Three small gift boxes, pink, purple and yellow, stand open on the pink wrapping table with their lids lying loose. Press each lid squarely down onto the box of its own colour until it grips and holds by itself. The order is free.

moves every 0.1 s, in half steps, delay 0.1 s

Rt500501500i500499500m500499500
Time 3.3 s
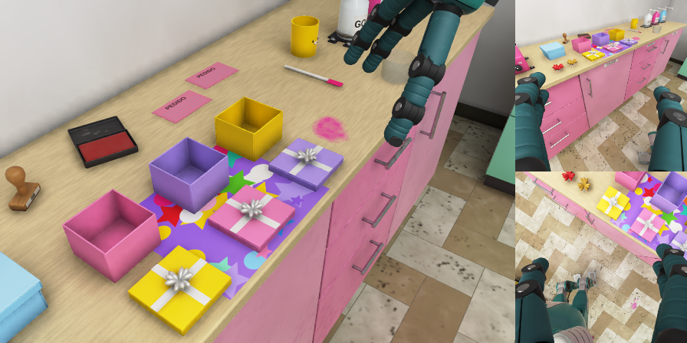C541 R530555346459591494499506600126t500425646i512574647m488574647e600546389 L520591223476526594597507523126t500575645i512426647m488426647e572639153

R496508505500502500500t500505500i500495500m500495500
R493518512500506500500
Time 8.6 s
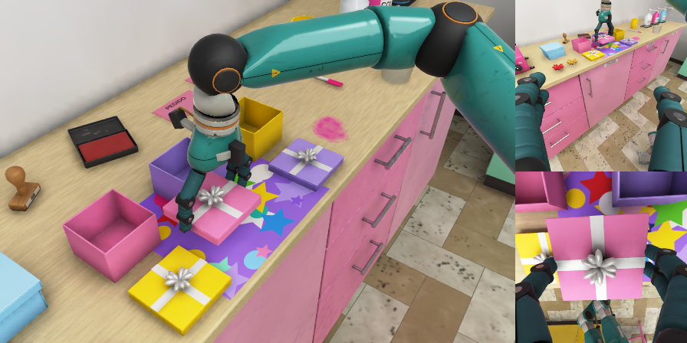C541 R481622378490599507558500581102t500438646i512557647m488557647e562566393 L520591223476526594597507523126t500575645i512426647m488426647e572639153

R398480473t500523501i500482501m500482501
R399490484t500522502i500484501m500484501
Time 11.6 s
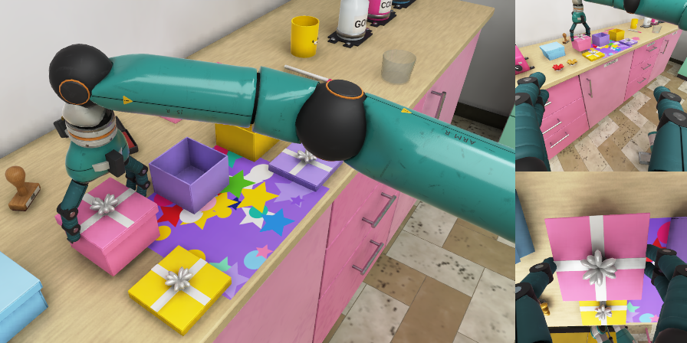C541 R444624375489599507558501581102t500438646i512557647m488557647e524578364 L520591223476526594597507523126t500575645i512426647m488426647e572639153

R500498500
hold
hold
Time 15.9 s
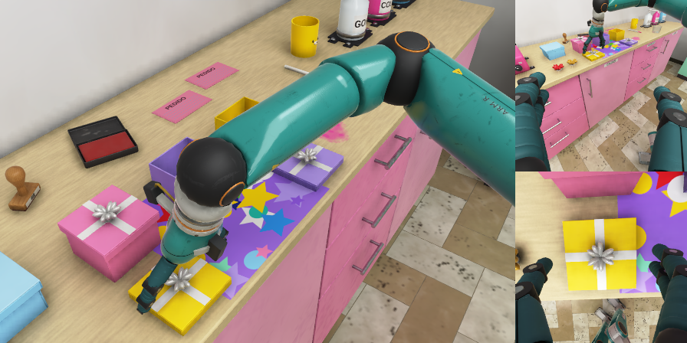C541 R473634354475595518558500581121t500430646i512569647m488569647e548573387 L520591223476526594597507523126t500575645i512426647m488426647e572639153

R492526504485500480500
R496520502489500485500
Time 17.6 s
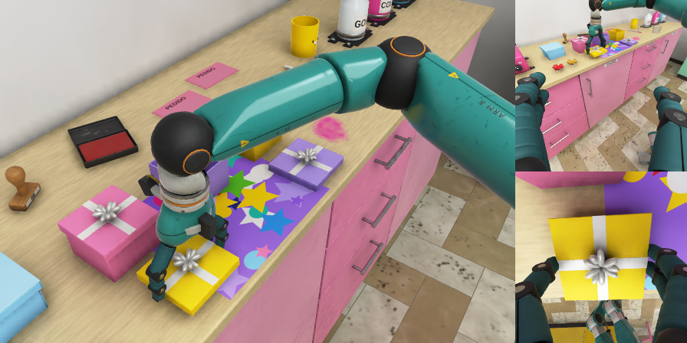C541 R476635361491599507559500581102t500441647i512560648m488560647e547575387 L520591223476526594597507523126t500575645i512426647m488426647e572639153

R554456583m500477501
R554462586
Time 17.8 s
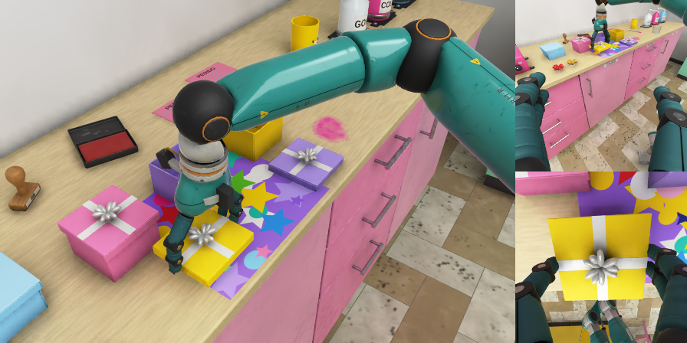C541 R482630369490599507559500581102t500440647i512559648m488559647e555570390 L520591223476526594597507523126t500575645i512426647m488426647e572639153

R551466589
R548470593
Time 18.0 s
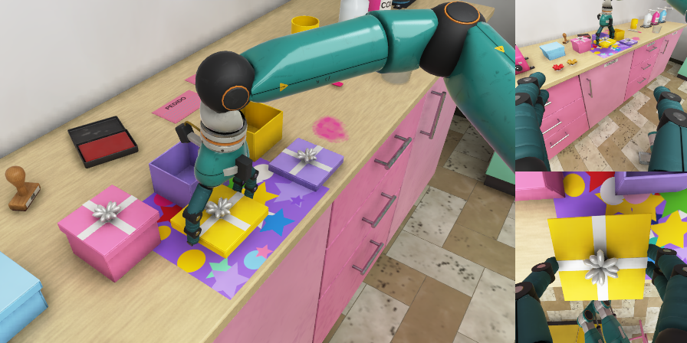C541 R488626378490599507559500581102t500440646i512559648m488559647e563566393 L520591223476526594597507523126t500575645i512426647m488426647e572639153

R545472596
R541478598e550482505
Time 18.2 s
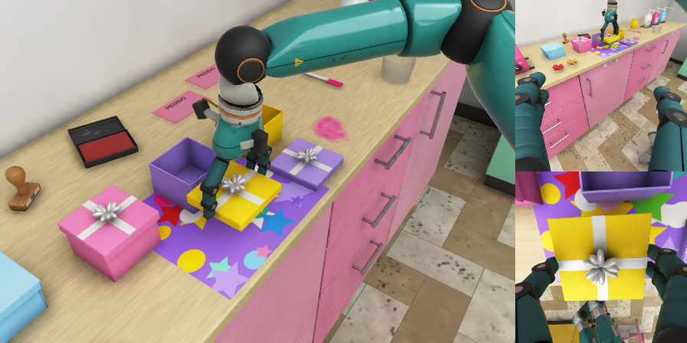C541 R493623389490599507558500581102t500440646i512559648m488559647e570562394 L520591223476526594597507523126t500575645i512426647m488426647e572639153

R536480602
R530484605
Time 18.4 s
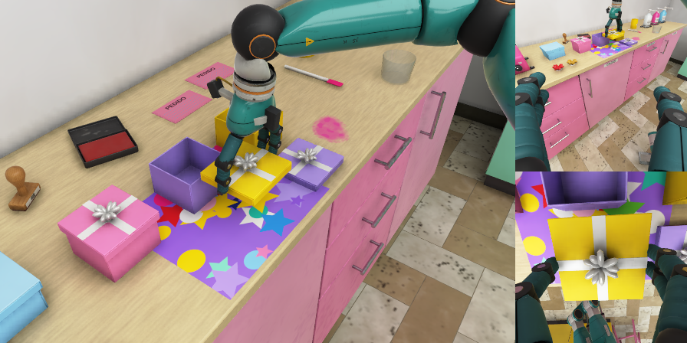C541 R497620399491599507558500581102t500440646i512559648m488559647e576559395 L520591223476526594597507523126t500575645i512426647m488426647e572639153

R526488607
R516492606
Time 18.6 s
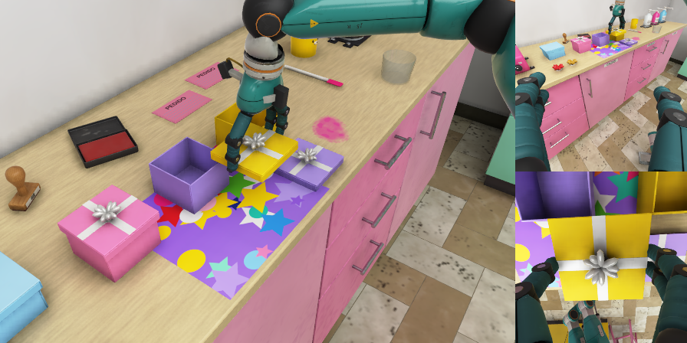C541 R500619411491599507558500581102t500440646i512559648m488559647e579559395 L520591223476526594597507523126t500575645i512426647m488426647e572639153

R506494606
R496500603
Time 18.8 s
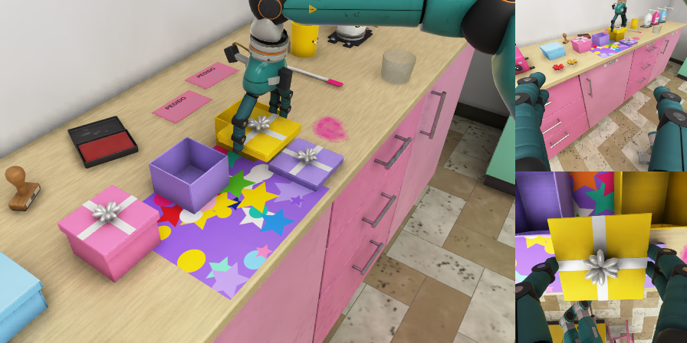C541 R502618423491599507559500581102t500440646i512559648m488559647e578559395 L520591223476526594597507523126t500575645i512426647m488426647e572639153

R489504595
R489506571
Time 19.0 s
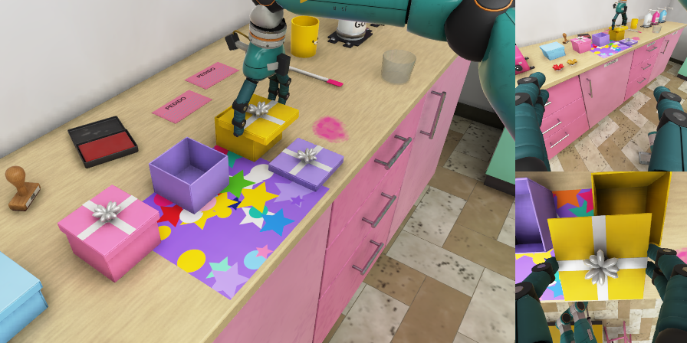C541 R501618433491599506559500581102t500440646i512559648m488559647e574561395 L520591223476526594597507523126t500575645i512426647m488426647e572639153

R489504545
R492502522
